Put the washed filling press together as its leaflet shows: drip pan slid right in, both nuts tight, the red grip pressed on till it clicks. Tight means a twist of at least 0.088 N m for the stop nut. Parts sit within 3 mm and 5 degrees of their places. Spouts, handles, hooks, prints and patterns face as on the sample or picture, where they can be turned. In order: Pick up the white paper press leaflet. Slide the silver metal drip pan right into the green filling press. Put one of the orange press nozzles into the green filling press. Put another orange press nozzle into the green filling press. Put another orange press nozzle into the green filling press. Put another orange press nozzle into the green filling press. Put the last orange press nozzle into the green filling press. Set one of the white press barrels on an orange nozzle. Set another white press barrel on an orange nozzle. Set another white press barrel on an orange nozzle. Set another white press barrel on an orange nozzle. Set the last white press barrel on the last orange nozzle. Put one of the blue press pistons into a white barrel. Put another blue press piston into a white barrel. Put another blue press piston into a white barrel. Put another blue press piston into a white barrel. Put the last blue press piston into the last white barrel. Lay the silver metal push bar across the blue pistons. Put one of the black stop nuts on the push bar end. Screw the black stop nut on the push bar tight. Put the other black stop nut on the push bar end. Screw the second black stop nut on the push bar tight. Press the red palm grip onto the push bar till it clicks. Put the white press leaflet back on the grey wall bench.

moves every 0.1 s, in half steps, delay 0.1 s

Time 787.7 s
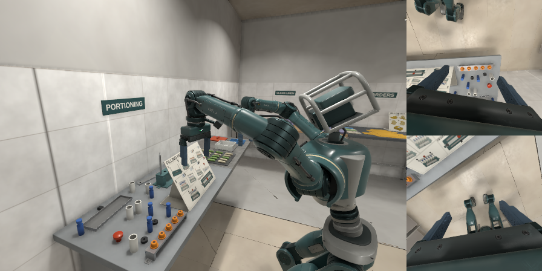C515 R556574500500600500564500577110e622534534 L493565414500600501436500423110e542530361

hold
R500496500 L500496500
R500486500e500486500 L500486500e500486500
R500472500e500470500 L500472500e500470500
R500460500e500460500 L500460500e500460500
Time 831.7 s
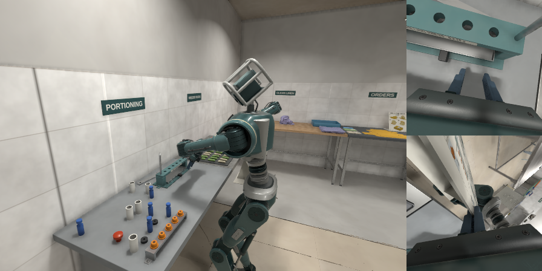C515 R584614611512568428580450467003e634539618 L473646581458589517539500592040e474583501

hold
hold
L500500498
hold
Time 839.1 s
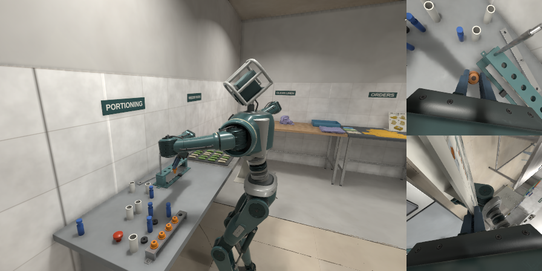C515 R585614613512568428580450467003e635539620 L452621530456589492483501599023e459567464

L495494614502540500500
L497496616500540500500
L499496616500538500500
L501498614502538500500
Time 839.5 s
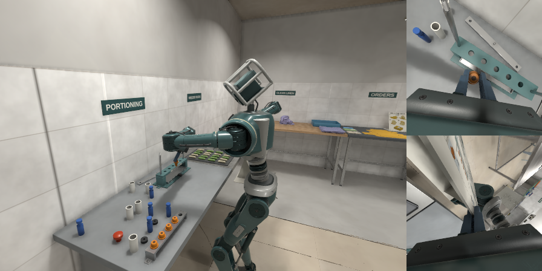C515 R585614613512568428580450467003e635539620 L451620555455589504512501599023e461566482

L501500614502538500500
L503504614502538500500
L505508610502538500500
L505516594502532500500
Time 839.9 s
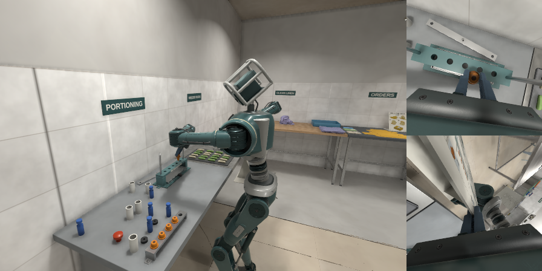C515 R585614613512568428580450467003e635539620 L452620580459590517539501592023e467566498

L504524572502526500500
L503528540502516500500
L500526516502508500500
L498516502
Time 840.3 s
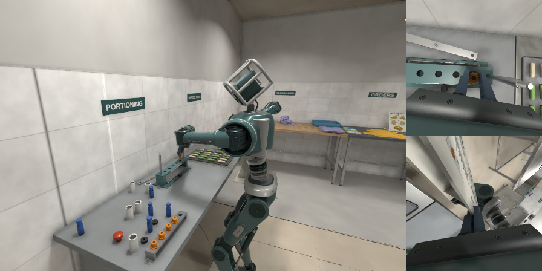C515 R585614613512568428580450467003e635539620 L453625593462589524554500584023e472569505

hold
hold
hold
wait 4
L498504500
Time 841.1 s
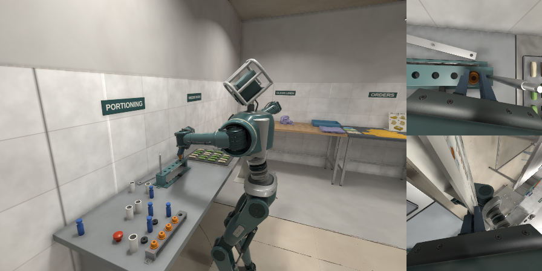C515 R585614613512568428580450467003e635539620 L453626593462589525554500584023e472570505

L498506500
L500510500
L500510500
L500510500
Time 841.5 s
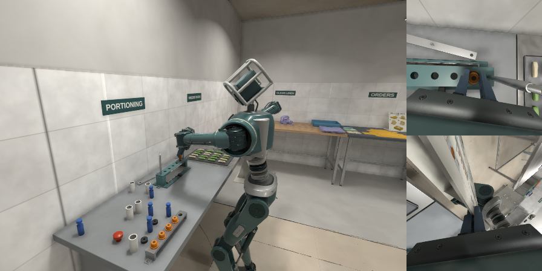C515 R585614613512568428580450467003e635539620 L453628593462589525554500584023e472571505

L500510500
L500510500
L500510500
L500512500
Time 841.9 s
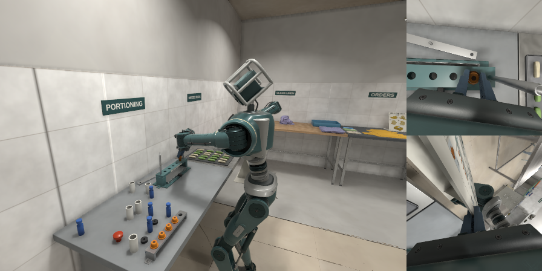C515 R585614613512568428580450467003e635539620 L453630593462589525554500584023e472572505

L500512500
L500510500
L500510500
L500510500
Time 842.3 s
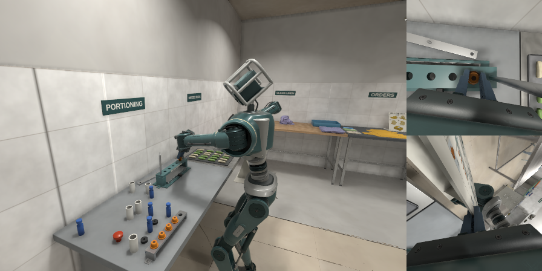C515 R585614613512568428580450467003e635539620 L453633593462589525554500584023e473573505

L500510500
L500510500
L500512500
L500512500
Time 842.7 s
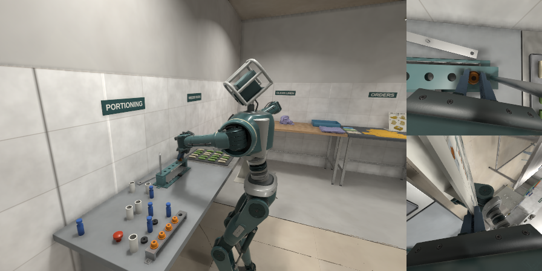C515 R585614613512568428580450467003e635539620 L453635593462589525554500584023e473575505

L500512500
L500500500
hold
hold
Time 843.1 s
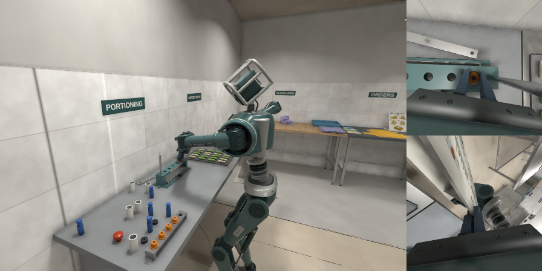C515 R585614613512568428580450467003e635539620 L453635593462589525554500584023e473575505

hold
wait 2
L500500500500500500510
hold
hold
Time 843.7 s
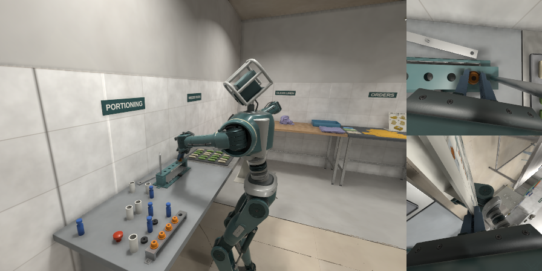C515 R585614613512568428580450467003e635539620 L453635593462589525554500584026e473575505

hold
hold
L502492498
L504478496
L504468482500494500500
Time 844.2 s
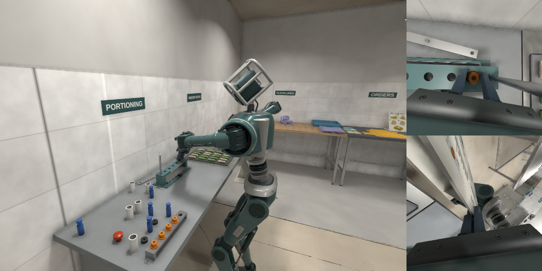C515 R585614613512568428580450467003e635539620 L453635593462589525554500584033e473574505

L509466460500486500507
L506470430500476500500
L501478404500468500500
L495486388500464500500
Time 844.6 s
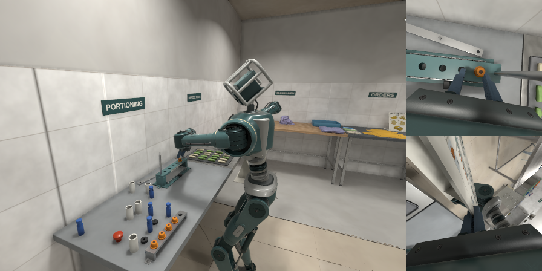C515 R585614613512568428580450467003e635539620 L455627582459589520543499590040e467571495

L495490384500462500500
L495494382498462500500
L495498382498462500500e480496423
L497500382498462500500
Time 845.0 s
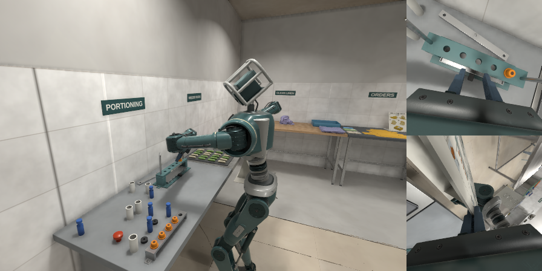C515 R585614613512568428580450467003e635539620 L454625557455589508517499599040e461570478

L497500380500462500500
L499504380500462498500
L501504380498460498500
L501504380498460500500
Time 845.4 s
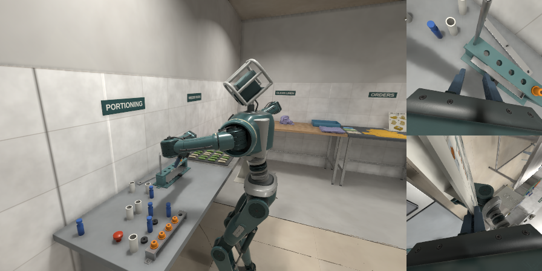C515 R585614613512568428580450467003e635539620 L453625532455589496489499599040e460571459

L503506380498462500500
L505508380498462500500
L507508382498462500500
L509508382500462500500
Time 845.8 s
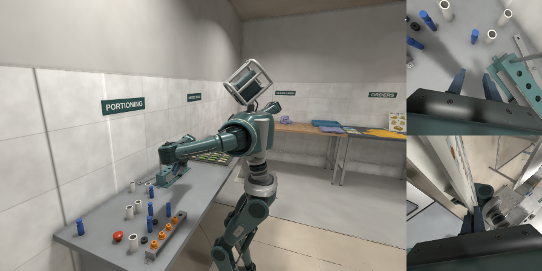C515 R585614613512568428580450467003e635539620 L454626506458589483462500592040e463572440

L509508384500462500500e534486407
L511510384498462498500e540484409
L513510384498464498500
L515512384500464500500
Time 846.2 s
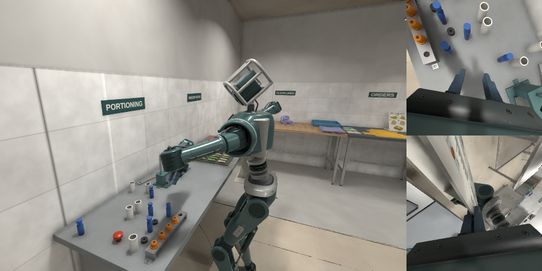C515 R585614613512568428580450467003e635539620 L456628484463589473440500580040e469570425

L517512386500462500500
L521516387498462500500
L525518389498464500500
L529522397500466500500
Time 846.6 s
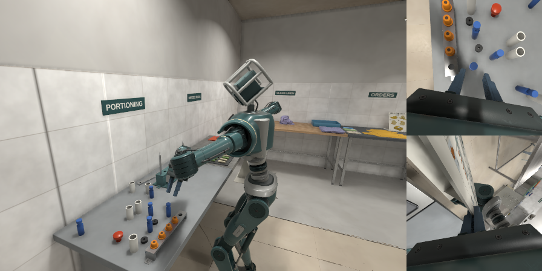C515 R585614613512568428580450467003e635540620 L460631456473589463418500558040e488566402

L530524409500468500500
L526524435500476500500
L517524464500486500500
L506516486
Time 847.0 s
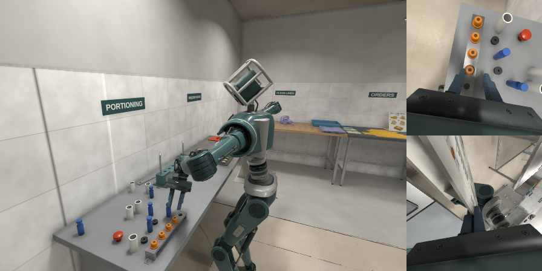C515 R585614613512568428580450467003e635539620 L466636440481589459409499541040e498563395

L502506496
hold
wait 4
L500500502
hold
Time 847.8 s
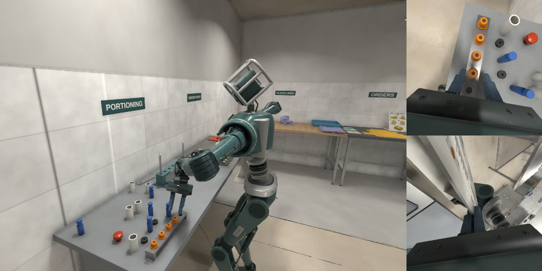C515 R585614613512568428580450467003e635539620 L467638438482589458408499539040e499562395

hold
L498508498
L496518494
L496530492498498498500
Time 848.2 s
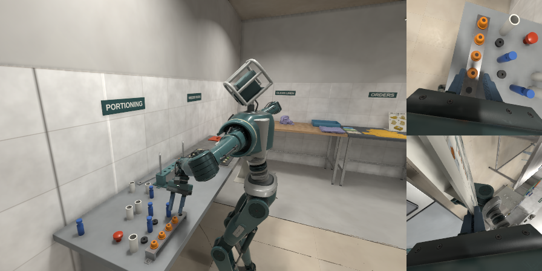C515 R585614613512568428580450467003e635539620 L467638438482589458408499539040e499563395

L496536490
L496532492500500500500
L498524494
L500512498
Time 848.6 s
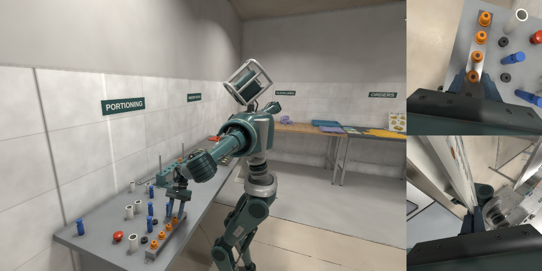C515 R585614613512568428580450467003e635539620 L466645437483589457408501538040e497564396

hold
hold
L500500500500500500478
hold
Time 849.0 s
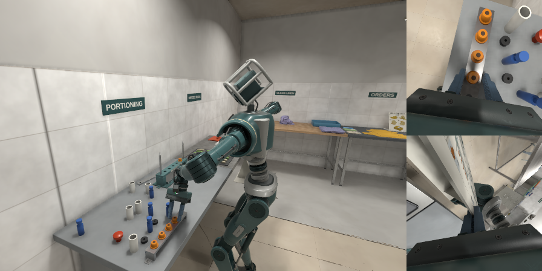C515 R585614613512568428580450467003e635539620 L466647436483589458408500538037e497565396

hold
hold
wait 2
L500498500
L500488500
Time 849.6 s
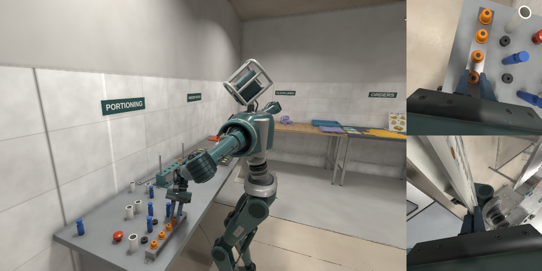C515 R585614613512568428580450467003e635540620 L466647436483589458408500538023e497565396

L500474500
L500462500
L498456502
L488452512500506500500
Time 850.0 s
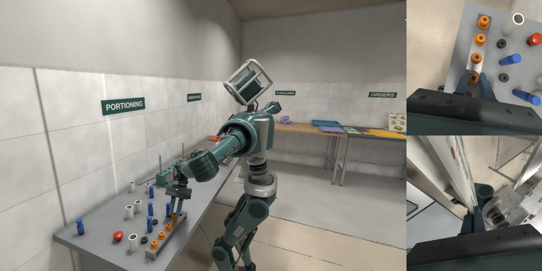C515 R585614613512568428580450467003e635539620 L466639437483589458408500538023e499562394

L477450527500514500500
L467452551500522500500
L460452575500528500500
L458456591500532500500e431514550
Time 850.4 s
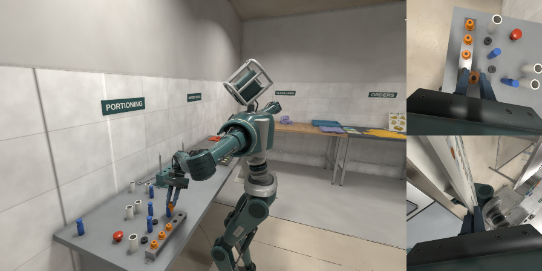C515 R585614613512568428580450467003e635540620 L459628447476589461415500552023e493564398

L461462599500532500500e424508560
L465468601500532500500
L469472603500532500500
L471474605500530500500
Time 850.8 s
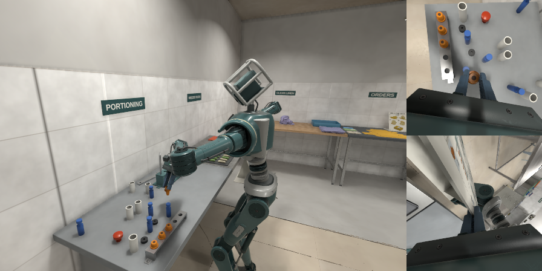C515 R585614613512568428580450467003e635539620 L451621469468589468430501571023e478566412

L473476605500530500500
L475480607502532500500
L479482607502532500500
L481482610500532500500
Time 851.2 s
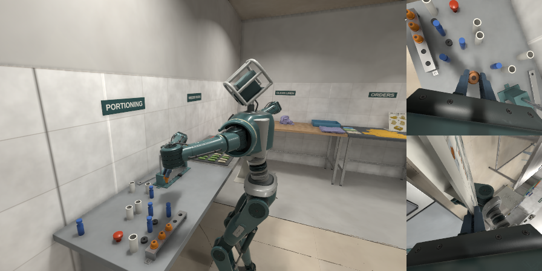C515 R585614613512568428580450467003e635539620 L446616492462589476448501585023e466566430

L483482610500532502500
L485486610502532502500e474488583
L487488610502532500500
L491490612500532500500
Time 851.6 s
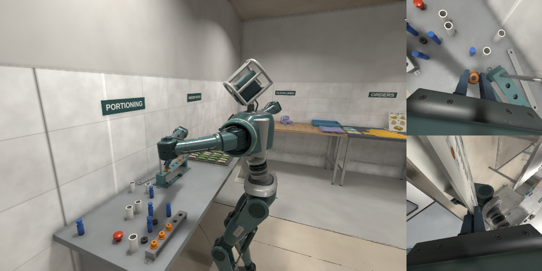C515 R585614613512568428580450467003e635539620 L443613516457589486470501595023e460565449

L493492612500532500500
L495494612502532500500
L499496612502532500500
L501498612502532500500
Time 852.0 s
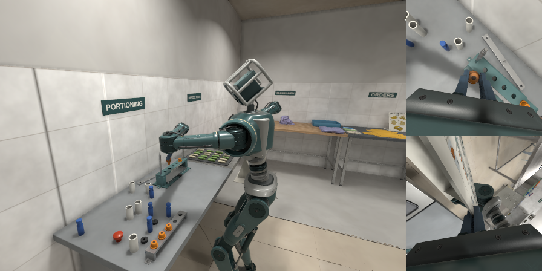C515 R585614613512568428580450467003e635539620 L442612540455589496493501600023e459564468

L503502612502532500500
L507508610502532500500
L511516608500532500500
L515526604500532500500
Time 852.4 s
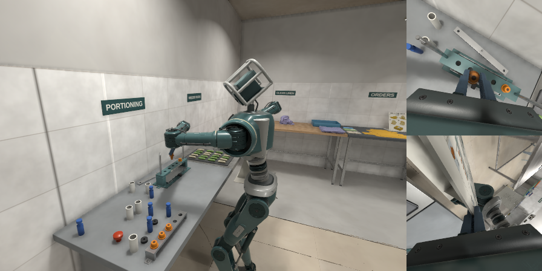C515 R585614613512568428580450467003e635539620 L444613564456589507517501599023e462564486

L517536594502530502500
L516546570502526500500
L513552546502522500500
L507546522500514500500
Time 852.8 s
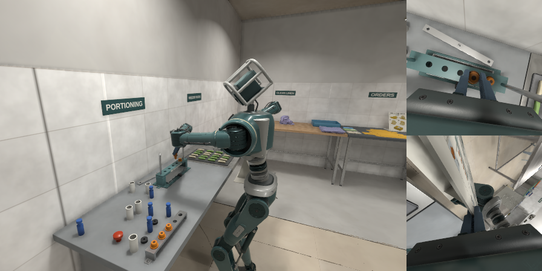C515 R585614613512568428580450467003e635539620 L447622581458589516536500593023e467569497

L504532506500506500500
L502516500
hold
L498500498
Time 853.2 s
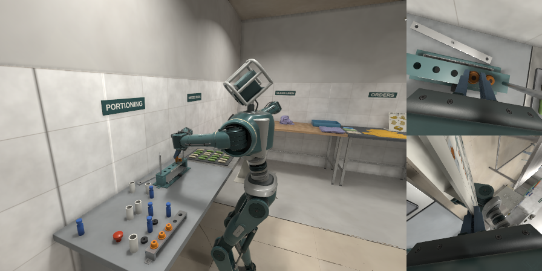C515 R585614613512568428580450467003e635539620 L448627582458589517539501592023e468571497

hold
hold
hold
L502502500e500494502
L502506500
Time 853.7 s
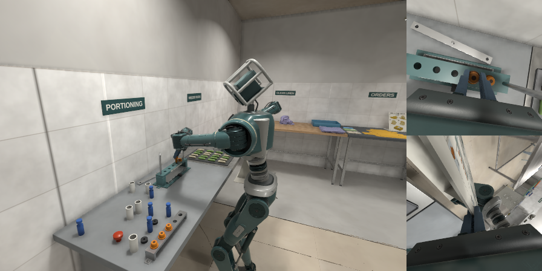C515 R585614613512568428580450467003e635539620 L447627581458589517538500592023e468571497

L502508500
L502510498
L500510498
L500510500
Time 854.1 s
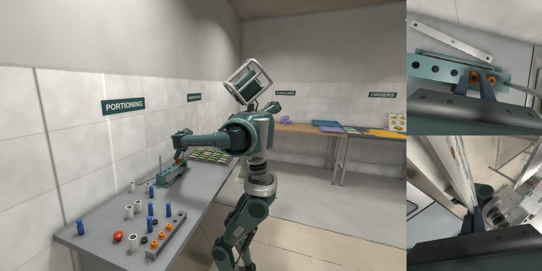C515 R585614613512568428580450467003e635539621 L448629581458589517538500592023e468572497

L500510500
L500512500
L500512500
L500510500
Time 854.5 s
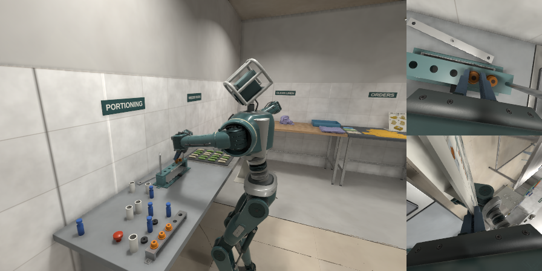C515 R585614613512568428580450467003e635539621 L448631581458589517538500592023e468573497

L500510500
L500510500
L500510500
L500510500
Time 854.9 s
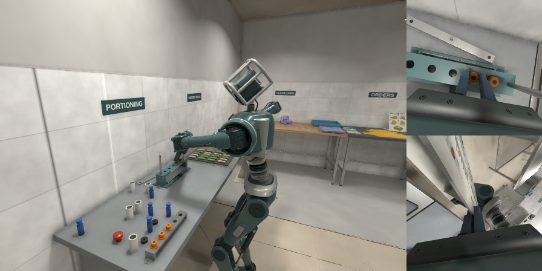C515 R585614613512568428580450467003e635539621 L448633581458589517538501592023e469574498

L500512500
L500512500
L500510500
L500512500
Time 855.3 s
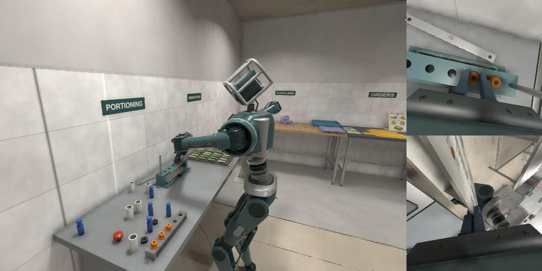C515 R585614613512568428580450467003e635539621 L448635581458589517538501592023e469575498

L500514500
L500500500
hold
hold
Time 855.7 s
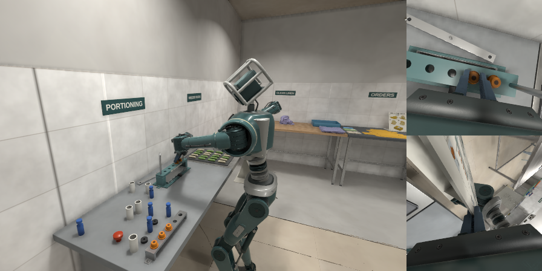C515 R585614613512568428580450467003e635539621 L448635581458589517538501592023e469575498

hold
hold
hold
L500502500500500500510
hold
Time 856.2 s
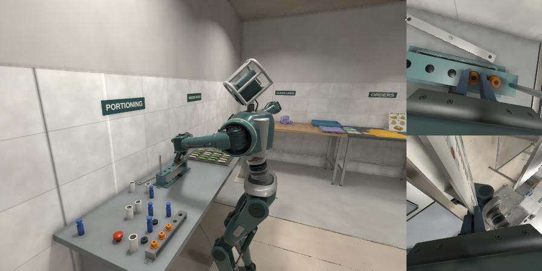C515 R585614613512568428580450467003e635539621 L448635581458589517538501592025e469575498

hold
hold
L502494498
L502482498
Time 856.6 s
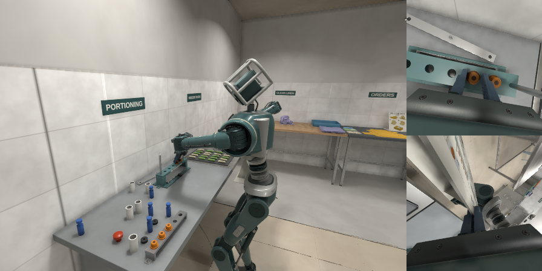C515 R585614613512568428580450467003e635539621 L448635581458589517538501592033e469575498

L504470490500498500500
L509466470500490500500
L507468444502482502507
L502476416502474502500
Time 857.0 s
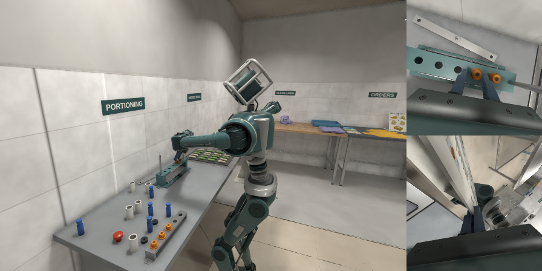C515 R585614613512568428580450467003e635539621 L449629577457589515534500594035e467573495

L497484396500468502500
L495490386500466502500
L495494382500466502500
L495498382500466502500
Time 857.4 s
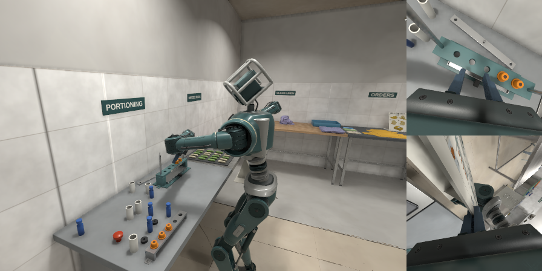C515 R585614613512568428580450467003e635539621 L449625555453588506512500599040e462572480

L497500382498466502500
L497502382498466502500e496496418
L499502380498466502500
L499504380498466504500
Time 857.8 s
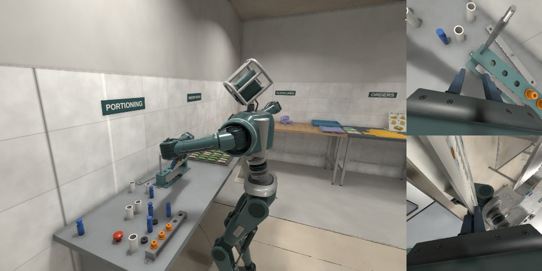C515 R585614613512568428580450467003e635539621 L448625529451587494487500599040e460572462

L501506382498466502500
L503506382498466502500
L505506382498466502500
L505506382498466502500
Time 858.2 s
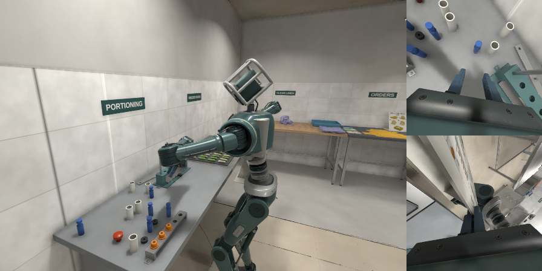C515 R585614613512568428580450467003e635539621 L449626500453586479460500592040e464572438

L507506384498466502500
L509508384498466502500
L511510384498466502500
L513512384498466502500
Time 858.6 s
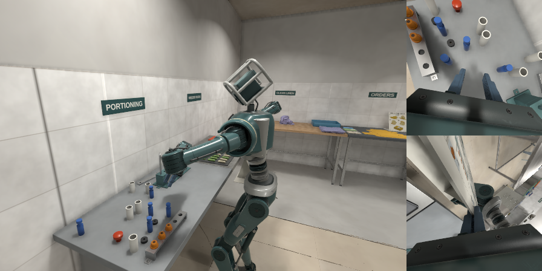C515 R585614613512568428580450467003e635539621 L451628475458585467438500578040e473570419

L515512384496466502500
L517512384496468502500
L519514386498468502500
L523518389498466502500
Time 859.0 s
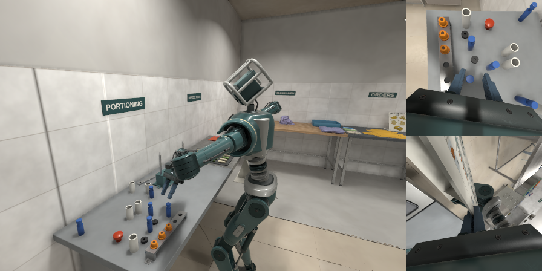C515 R585614613512568428580450467003e635539621 L454630453465584458423500563040e483568406

L527520395496468502500
L531524405496470502500
L530524423498476500500
L521522453498484500500
